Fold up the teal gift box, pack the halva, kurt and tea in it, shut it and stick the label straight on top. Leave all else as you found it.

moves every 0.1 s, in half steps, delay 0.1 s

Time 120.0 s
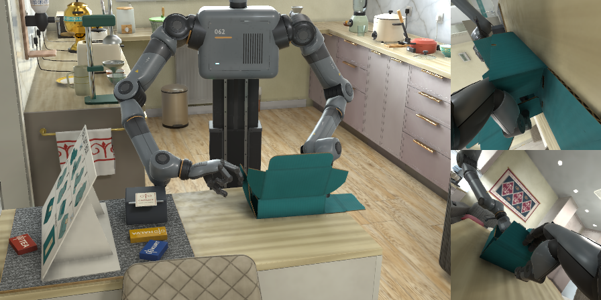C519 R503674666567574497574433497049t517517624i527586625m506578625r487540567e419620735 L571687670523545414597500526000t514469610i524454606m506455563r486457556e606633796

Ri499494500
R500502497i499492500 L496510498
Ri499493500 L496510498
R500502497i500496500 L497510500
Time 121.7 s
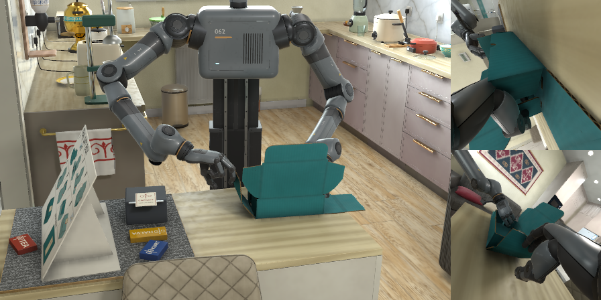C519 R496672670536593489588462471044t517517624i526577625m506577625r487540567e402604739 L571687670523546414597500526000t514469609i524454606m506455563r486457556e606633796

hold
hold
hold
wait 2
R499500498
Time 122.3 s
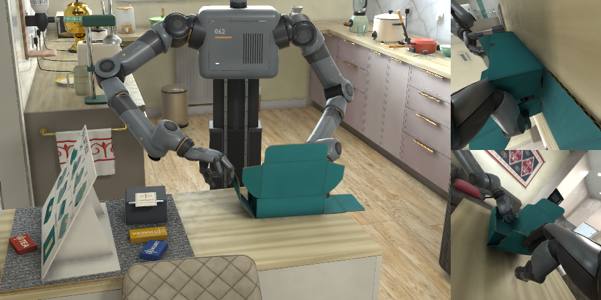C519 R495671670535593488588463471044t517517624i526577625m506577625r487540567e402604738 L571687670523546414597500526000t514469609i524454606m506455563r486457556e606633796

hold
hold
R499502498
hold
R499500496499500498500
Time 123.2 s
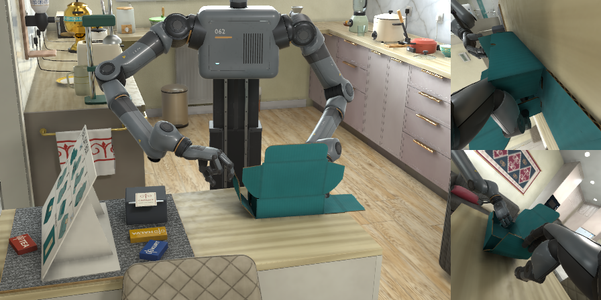C519 R496667668547587487584451476044t517517624i526577625m506577625r487540567e404611742 L571687670523546414597500526000t514469609i524454606m506455563r486457556e606633796

R533492461492488468500
R552504453493488469500
R545508454495492481500
R526508456498498491500
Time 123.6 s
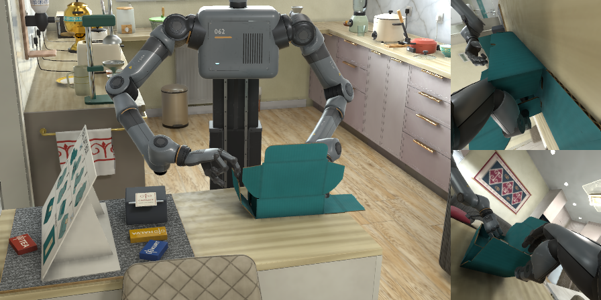C519 R505665659568572487571431487044t517517624i526577625m506577625r487540567e418620737 L572687670523546414597500526000t514469609i524454606m506455563r486457556e606633796

R510508458
R504506461500500500500
R501504473
R501502492
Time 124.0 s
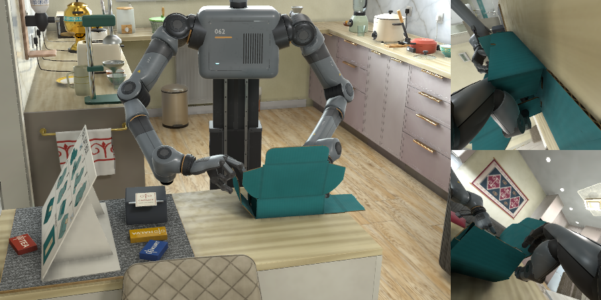C519 R507666652569571487570429487044t517517624i526577625m506577625r487540567e424620731 L571687670523546414597500525000t514469609i524454606m506455563r486457556e606633796

R485496523502504509500 L496514498t508473483i499515487
R469490551505508519500
R460488558506512526500
R462492551507512528500
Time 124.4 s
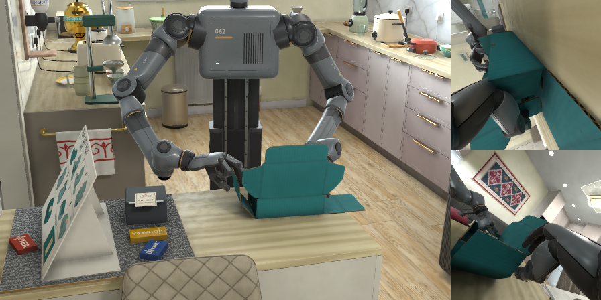C519 R503664659561578486576437483044t517517624i526577625m506577625r487540567e411615739 L571687670523546414597500526000t514469609i524454606m506455563r486457556e606633796

R466498540508510529500
R471506531509510531500
R478526523511512530500
R487546518511510527500
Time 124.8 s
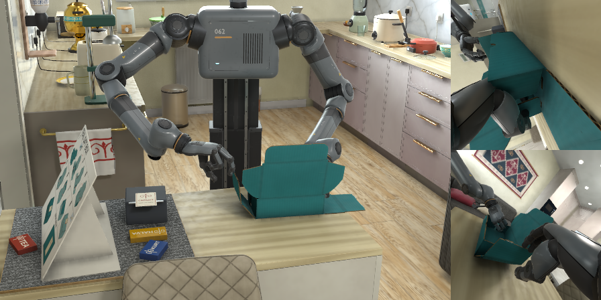C519 R494666669538592487587460470044t517517624i526577625m506577625r487540567e400602740 L571687670523546414597500526000t514469609i524454606m506455563r486457556e606633796

R492536509507506518500
R496514501
hold
R500502497
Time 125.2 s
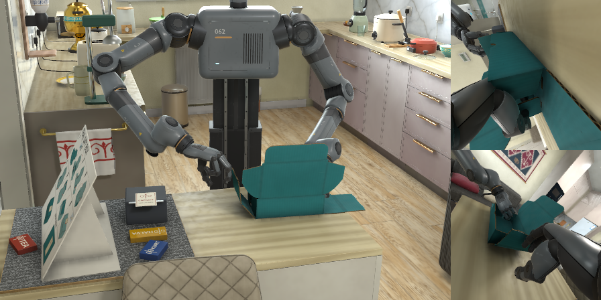C519 R493671671530595488589468467044t517517624i526577625m506577625r487540567e400599738 L571687670523546414597500526000t514469609i524454606m506455563r486457556e606633796

R502502496
R513504497499494493500
R527508499496490485500
R532510498495490481500
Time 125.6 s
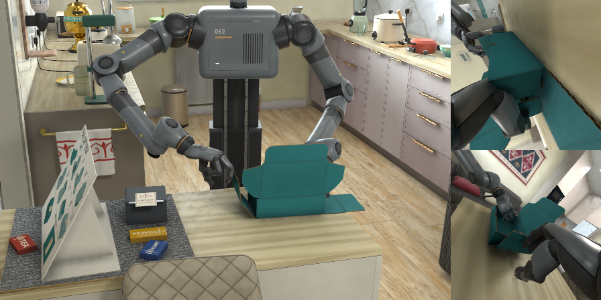C519 R497672671537592488588461472044t517517624i526577625m506577625r487540567e402604739 L571687670523546414597500526000t514469609i524454606m506455563r486457556e606633796

R533508496494488479500
R533508496494486477500
R533508499496486475500
R533508499496484475500
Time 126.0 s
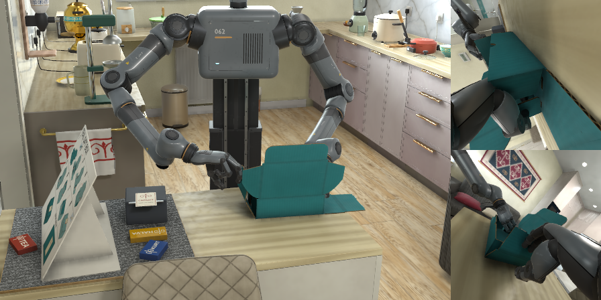C519 R504672671552585489583447482044t517517624i526577625m506577625r487540567e409616741 L571687670523546414597500526000t514469609i524454606m506455563r486457556e606633796

R534510498496482475500
R535510495496482480500
R533510496499480486500
R522506495501486492500
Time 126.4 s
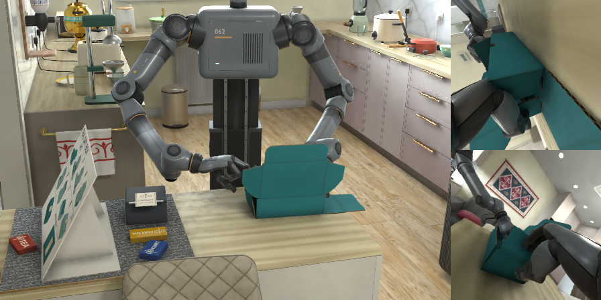C519 R513674672567575496574433496044t517517624i526577625m506577625r487540567e419622738 L571687670523546414597500526000t514469609i524454606m506455563r486457556e606633796

R507504497500496497500
hold
Ri500500499
hold
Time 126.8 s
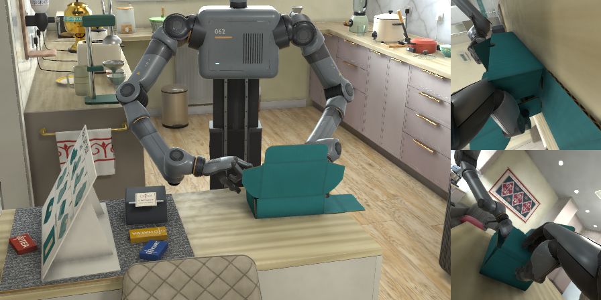C519 R513674672567574497574433496044t517517624i526577624m506577625r487540567e421623737 L571687670523546414597500526000t514469609i524454606m506455563r486457556e606633796

hold
hold
R516508497499490506500
R532512498500480513500i500500501
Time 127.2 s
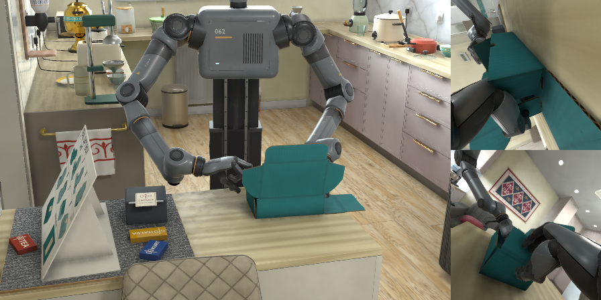C519 R514674672566575498575434499044t517517624i526577624m506577625r487540567e422622736 L571687670523546414597500526000t514469609i524454606m506455563r486457556e606633796

R533512496501482520500
R526514497499488527500
R520512499498494530500
R514512502499498531500
